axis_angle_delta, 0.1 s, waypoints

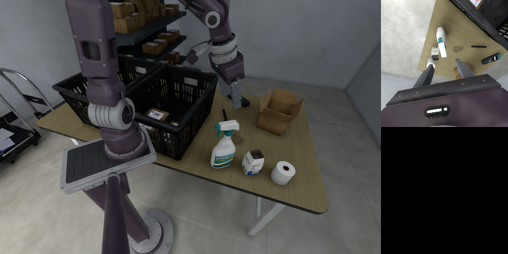R 457 -47 379, 31 -4 -95, 14 99 0, 65. Camera 146 -386 679, 31 64 -70, 90 -44 0

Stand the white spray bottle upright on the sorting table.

done
